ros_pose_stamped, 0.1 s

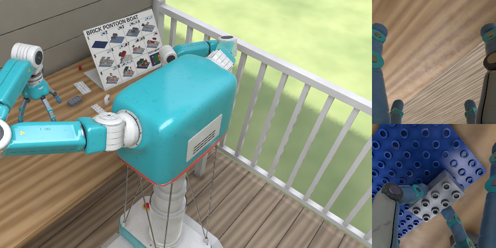R 327 -319 37, 1 -2 -100, -95 32 -2, 25, tips 0 -18 122, 83 0 119, 0 20 122, -85 0 117. L 333 328 303, 0 0 -100, 0 -100 0, 126, tips 0 73 123, 73 0 123, 0 -73 123, -73 0 123. Base. Camera -554 764 1134, 41 -60 -68, -77 -63 10
right_pose: {position: {x: 0.3270, y: -0.3185, z: 0.0371}, orientation: {x: 0.583, y: -0.812, z: 0.014, w: 0.001}}
right_gripper: {position: 0.0248}
right_thumb: {thumb_x: 0.0000, thumb_y: -0.0181, thumb_z: 0.1222}
right_index: {index_x: 0.0831, index_y: 0.0000, index_z: 0.1186}
right_middle: {middle_x: 0.0000, middle_y: 0.0201, middle_z: 0.1224}
right_ring: {ring_x: -0.0852, ring_y: 0.0000, ring_z: 0.1174}
left_pose: {position: {x: 0.3328, y: 0.3282, z: 0.3028}, orientation: {x: -1.000, y: 0.000, z: 0.001, w: 0.000}}
left_gripper: {position: 0.1261}
left_thumb: {thumb_x: 0.0000, thumb_y: 0.0727, thumb_z: 0.1231}
left_index: {index_x: 0.0728, index_y: 0.0000, index_z: 0.1231}
left_middle: {middle_x: 0.0000, middle_y: -0.0728, middle_z: 0.1231}
left_ring: {ring_x: -0.0728, ring_y: 0.0000, ring_z: 0.1231}
base: {forward: 0.0000, left: 0.0000, turn_left: 0.000}

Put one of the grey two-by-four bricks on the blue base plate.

right_pose: {position: {x: 0.3273, y: -0.3198, z: 0.0348}, orientation: {x: 0.583, y: -0.812, z: 0.010, w: 0.002}}
right_gripper: {position: 0.0101}
right_thumb: {thumb_x: 0.0000, thumb_y: 0.0078, thumb_z: 0.1053}
right_index: {index_x: 0.0835, index_y: 0.0000, index_z: 0.1184}
right_middle: {middle_x: 0.0000, middle_y: -0.0168, middle_z: 0.0956}
right_ring: {ring_x: -0.0861, ring_y: 0.0000, ring_z: 0.1171}
left_pose: {position: {x: 0.3327, y: 0.3282, z: 0.3028}, orientation: {x: -1.000, y: 0.000, z: 0.000, w: 0.000}}
